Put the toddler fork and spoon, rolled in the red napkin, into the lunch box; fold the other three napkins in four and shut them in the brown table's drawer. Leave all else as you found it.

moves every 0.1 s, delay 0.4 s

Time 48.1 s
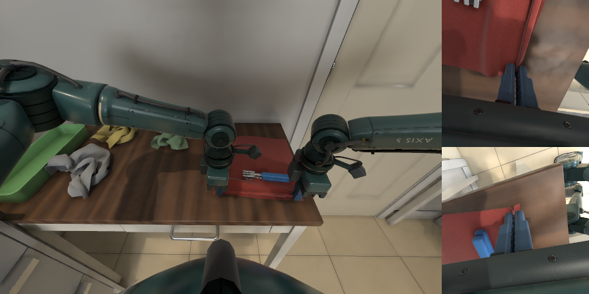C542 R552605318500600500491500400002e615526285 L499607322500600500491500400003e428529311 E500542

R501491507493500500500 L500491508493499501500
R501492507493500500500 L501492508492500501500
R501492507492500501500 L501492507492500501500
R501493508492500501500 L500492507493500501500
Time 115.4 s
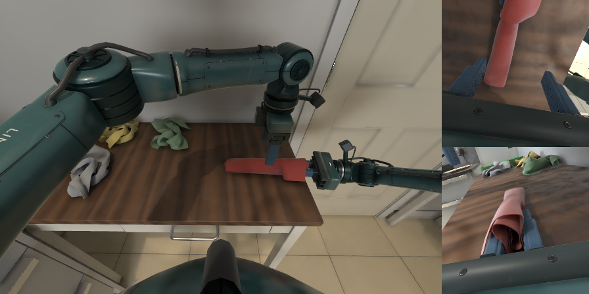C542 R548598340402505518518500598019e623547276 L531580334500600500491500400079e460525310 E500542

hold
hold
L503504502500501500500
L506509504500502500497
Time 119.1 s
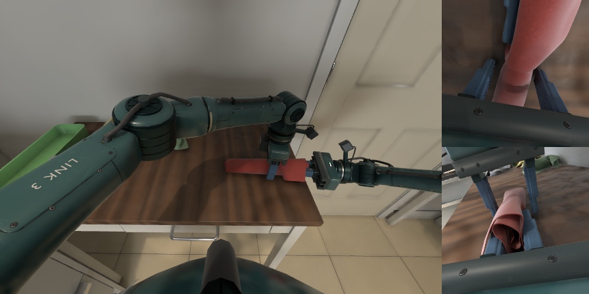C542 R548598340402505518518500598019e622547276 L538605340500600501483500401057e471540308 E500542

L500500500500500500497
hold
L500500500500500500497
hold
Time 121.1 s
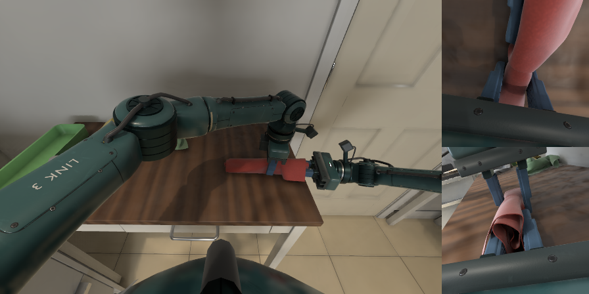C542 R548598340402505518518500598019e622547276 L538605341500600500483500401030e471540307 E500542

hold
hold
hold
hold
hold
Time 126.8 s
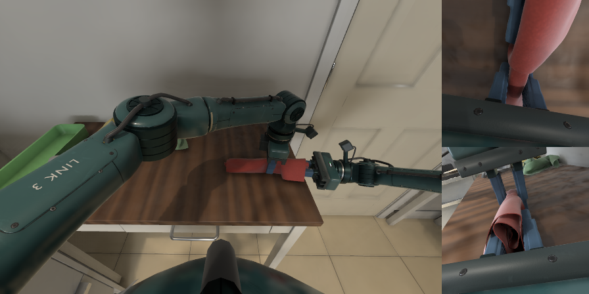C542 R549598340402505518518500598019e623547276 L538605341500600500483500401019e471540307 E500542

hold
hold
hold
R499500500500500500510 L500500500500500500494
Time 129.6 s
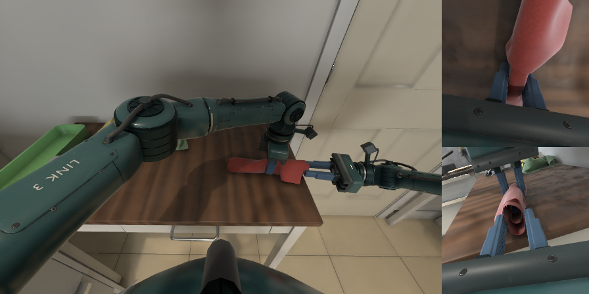C542 R563597337402505518518500598027e626548270 L538606341500600500483500401018e471540307 E500542

R509499499
hold
hold
hold
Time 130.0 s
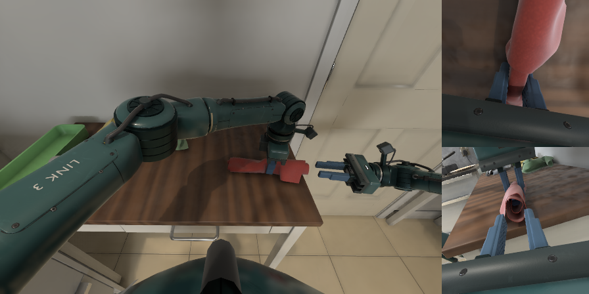C542 R571596336402505518518500598027e627547267 L538606341500600500483500401018e471540307 E500542

hold
hold
hold
hold
hold
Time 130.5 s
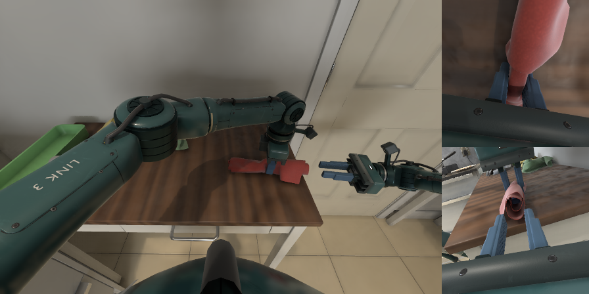C542 R573596336402505518518500598027e628547266 L538606341500600500483500401018e471540307 E500542

hold
hold
hold
hold
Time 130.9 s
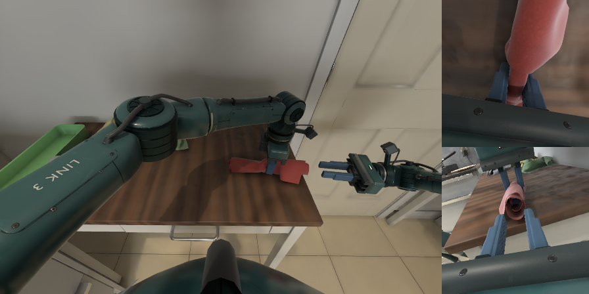C542 R573596336402505518518500598027e628547267 L538606341500600500483500401018e471540307 E500542

hold
hold
hold
hold
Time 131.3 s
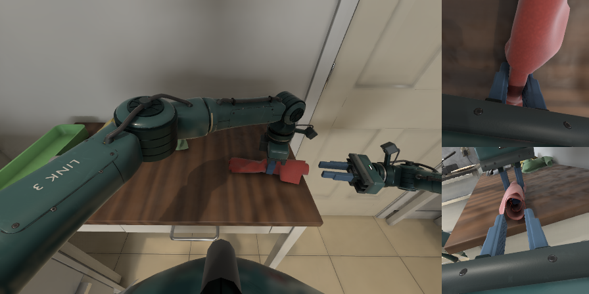C542 R573596336402505518518500598027e628547267 L538606341500600500483500401018e471540307 E500542

hold
hold
hold
hold
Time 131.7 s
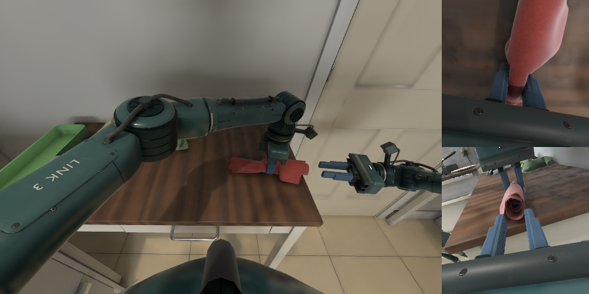C542 R573596336402505518518500598027e628547267 L538606341500600500483500401018e471540307 E500542

hold
hold
hold
hold
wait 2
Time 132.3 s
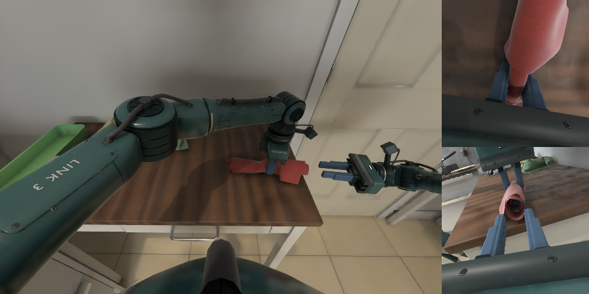C542 R573596336402505518518500598027e628547267 L538606341500600500483500401018e471540307 E500542

hold
hold
hold
hold
hold
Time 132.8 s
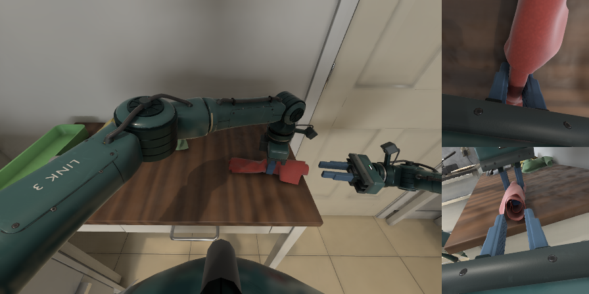C542 R573596336402505518518500598027e628547267 L538606341500600500483500401018e471540307 E500542

hold
hold
hold
hold
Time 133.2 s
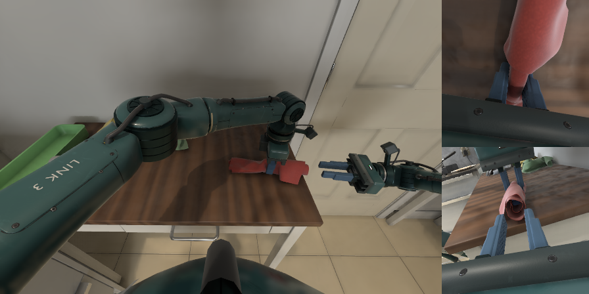C542 R573596336402505518518500598027e628547267 L538606341500600500483500401018e471540307 E500542

hold
hold
hold
hold
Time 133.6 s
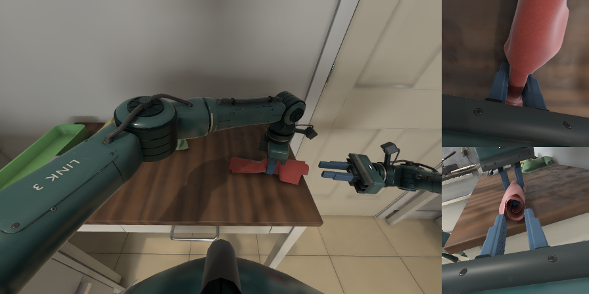C542 R573596336402505518518500598027e628547267 L538606341500600500483500401018e471540307 E500542

hold
hold
hold
hold
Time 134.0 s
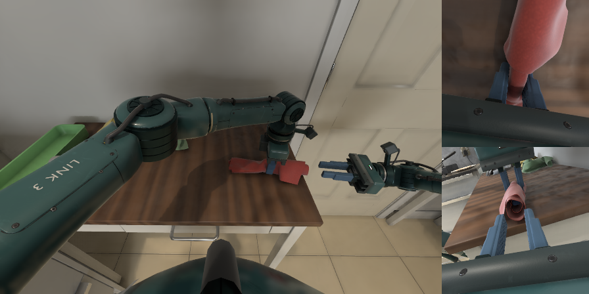C542 R573596336402505518518500598027e628547267 L538606341500600500483500401018e471540307 E500542

hold
hold
hold
hold
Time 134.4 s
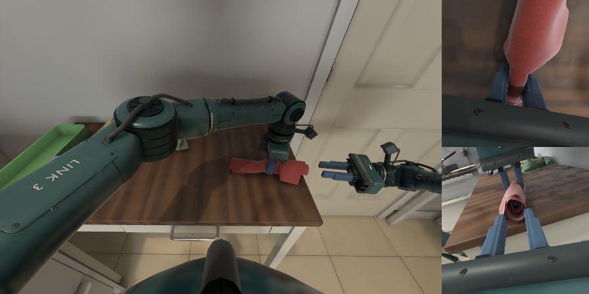C542 R573596336402505518518500598027e628547267 L538606341500600500483500401018e471540307 E500542

hold
hold
hold
R501499500501500499500 L500498500
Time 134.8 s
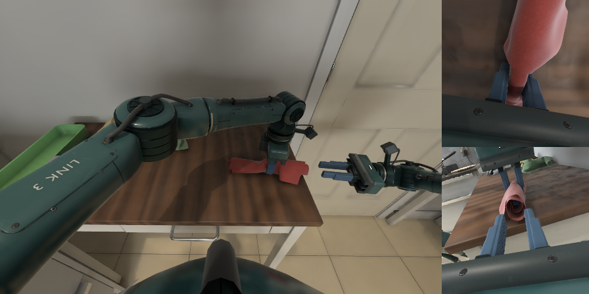C542 R573596336402505518518500598027e628547267 L538606341500600500483500401018e471540307 E500542

R502495500504499495500 L499490499
R504489500507498492503 L497481499
R506484499509498490500 L496472499
R506481499510498489500 L495467499
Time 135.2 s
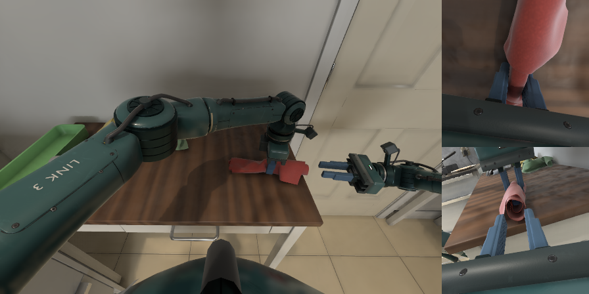C542 R573596336402505518518500598027e628547267 L538606341500600500483500401018e471540307 E500542

R506481500510498489500 L494468499
R505482500510497489500 L493471498499499500500e493483501
R503487500510495490500 L490478499499497500500e488485501
R500491499511492492500 L488485499500494500500
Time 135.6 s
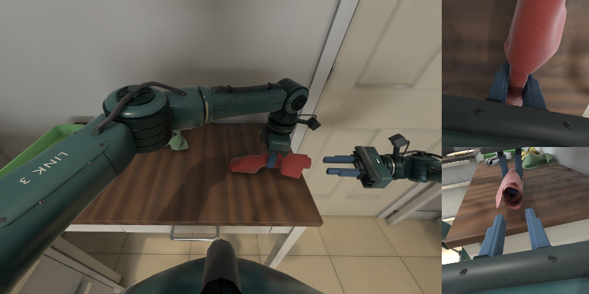C542 R575591335403516517515487598030e629544263 L537596340500600501483500401018e469536308 E500542

R498492499511491492500e498493504 L485488500500492500500
R498493499512491492503e497491505 L483488499500492500500
R497494499512490492500e498493506 L481489499500493500500
R497494500511490492500e499498504 L480489499499493500500
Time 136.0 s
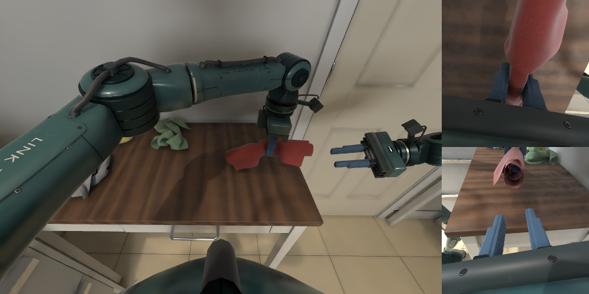C542 R577584335405529514505470595030e631540258 L533585340500600500486500401018e465529309 E500542

R498494500511491492500e499497502 L479489500499492500500
R498495499512491492500e499495503 L478490499500492500500
R497495500512490492500 L477491499500493500500
R496495500511490492500 L477491500500493500500
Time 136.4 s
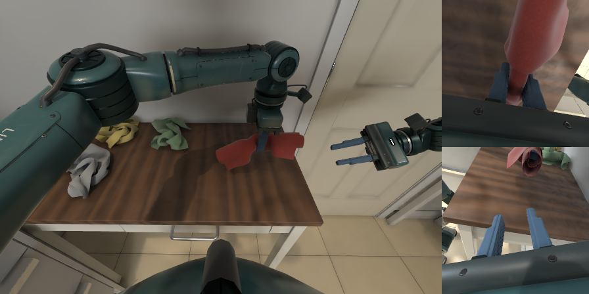C542 R576581335408538507487454588033e631537260 L526580340500600501498501400018e457525310 E500542

R496495500511491492500 L476492500499492500500
R497495500512491492500 L475492499499492500500
R497496501512490492500 L474492499500493500500
R496496501511490492500 L474493500500493500500e476493496
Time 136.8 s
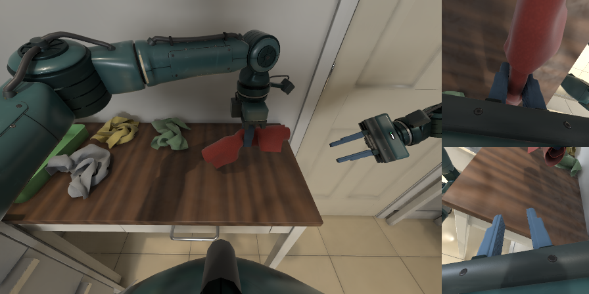C542 R575579335413549501469442575033e630535261 L516576339500600500509500400018e447522311 E500542

R496496501511491492500 L475494500499492500500
R497495501512491492503 L475494499499492500500
R496496501512491492500 L475494499500493500500
R495496501511490492500 L474495500500493500500
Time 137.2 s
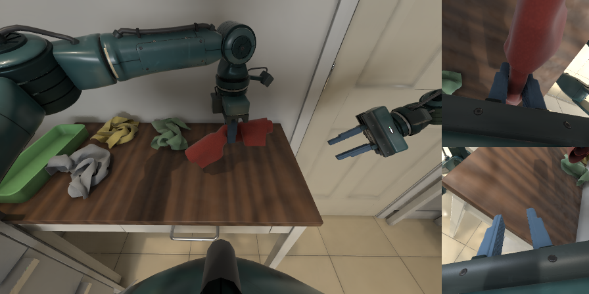C542 R573577335419559499451435558033e630533262 L505572339500600500521500402018e436521311 E500542

R493496501510489492500 L473496500500492500500
R491496501508488492500 L471497500500491500500
R488496502507488492500 L468498501500491500500e474498490
R486496502507488493500e492488514 L466498501499492500500e474498489
